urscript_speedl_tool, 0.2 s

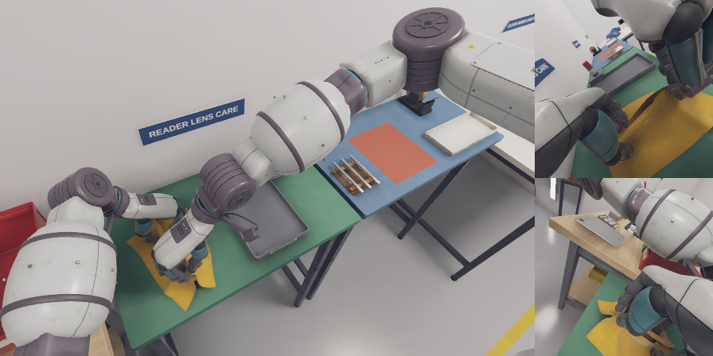R -127 655 277, -1 100 1, -86 0 -50, 0, tips 22 45 153, 34 64 154, 9 63 154. L -204 706 394, 0 100 0, -83 0 -56, 31, tips 21 -30 153, 34 -82 154, 9 -81 154. Base. Camera 1586, 6 76 65, 100 -8 0

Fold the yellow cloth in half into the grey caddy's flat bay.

speedl(in_tool([0.000, 0.000, 0.000, 0.00, 0.00, 0.00]), a=5) # right
rq_move(255) # right
set_thumb([0.000, 0.000, 0.000]) # right
set_index([0.000, 0.000, 0.000]) # right
set_middle([0.000, 0.000, 0.000]) # right
speedl(in_tool([-0.001, -0.001, -0.014, 0.00, 0.00, 0.00]), a=5) # left
rq_move(254) # left
set_thumb([0.005, -0.073, -0.023]) # left
set_index([-0.005, 0.037, -0.010]) # left
set_middle([-0.005, 0.038, -0.016]) # left
set_base([0.000, 0.000, 0.00])
